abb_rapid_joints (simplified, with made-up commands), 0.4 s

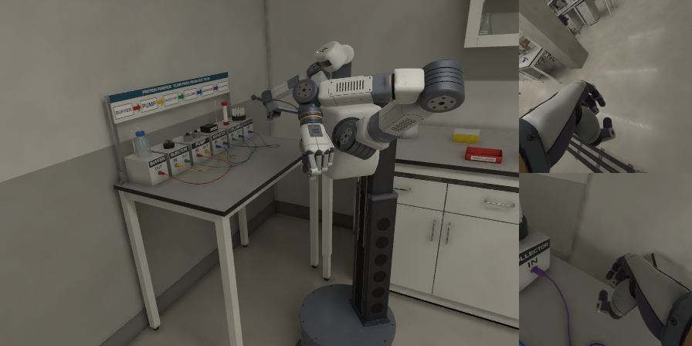R joints 38 123 -70 93 -117 67 -58, 175 -833 1050, 8 -28 -96, -59 -79 18, 13, tips 17 27 106, 17 67 108, 6 43 74, -10 41 66, -22 39 59. L joints 27 129 -3 135 -80 100 -58, 303 439 1193, 9 0 -100, 0 -100 1, 13, tips 17 -27 107, 18 -67 108, 7 -44 74, -10 -40 66, -21 -39 60. Torso joints 705. Base. Camera 536 1262 1546, -12 -92 -37, -99 15 -6
T_ROB_R: MoveAbsJ [38.0,123.3,-70.1,92.7,-116.8,67.0,-58.2], v10, fine, tool0;
T_ROB_R: g_MoveTo 13.0;
T_ROB_R: Set_thumb [17.3,27.1,106.3];
T_ROB_R: Set_index [17.3,66.7,107.7];
T_ROB_R: Set_middle [6.2,43.5,73.9];
T_ROB_R: Set_ring [-9.8,40.6,66.0];
T_ROB_R: Set_little [-21.6,39.2,59.4];
T_ROB_L: MoveAbsJ [26.9,129.3,-3.3,134.5,-79.7,99.8,-58.1], v10, fine, tool0;
T_ROB_L: g_MoveTo 13.2;
T_ROB_L: Set_thumb [16.7,-26.9,106.6];
T_ROB_L: Set_index [17.7,-66.6,107.9];
T_ROB_L: Set_middle [6.5,-43.6,74.0];
T_ROB_L: Set_ring [-9.6,-40.4,66.4];
T_ROB_L: Set_little [-21.1,-39.0,59.5];
Set_torso [704.7];
Set_base [0.0,0.0,0.0];

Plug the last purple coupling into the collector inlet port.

T_ROB_R: MoveAbsJ [40.9,135.5,-71.5,103.4,-113.3,66.9,-60.3], v200, fine, tool0;
T_ROB_R: Set_thumb [17.2,27.0,106.3];
T_ROB_R: Set_index [17.2,66.3,107.9];
T_ROB_R: Set_middle [6.1,43.6,74.1];
T_ROB_R: Set_ring [-9.9,40.6,66.1];
T_ROB_R: Set_little [-21.5,39.2,59.4];
T_ROB_L: MoveAbsJ [26.6,129.3,-3.0,134.5,-79.5,99.7,-58.0], v10, fine, tool0;
T_ROB_L: g_MoveTo 13.6;
T_ROB_L: Set_thumb [16.8,-26.5,106.6];
T_ROB_L: Set_middle [6.5,-43.7,73.6];
T_ROB_L: Set_ring [-9.7,-40.3,66.1];
T_ROB_L: Set_little [-20.9,-39.0,59.5];
